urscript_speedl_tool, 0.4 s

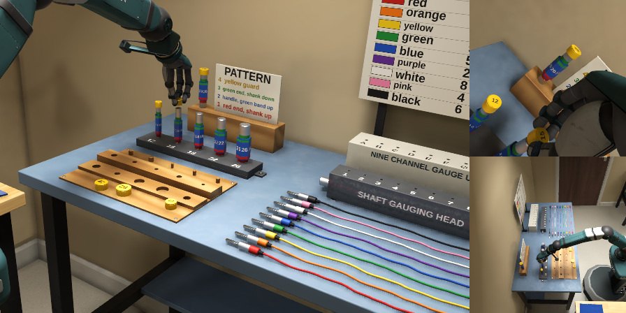R -121 369 1260, 4 100 6, 42 -7 90, 12, tips 15 33 124, 24 61 125, 6 59 125. Base. Camera 505, 2 38 92, 100 -5 0

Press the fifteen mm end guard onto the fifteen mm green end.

speedl(in_tool([-0.001, 0.004, 0.016, 0.04, 0.03, 0.04]), a=5)
rq_move(255)
set_thumb([-0.001, 0.013, -0.005])
set_index([-0.003, -0.008, -0.003])
set_middle([0.000, -0.006, -0.005])
set_base([0.000, 0.000, 0.000])
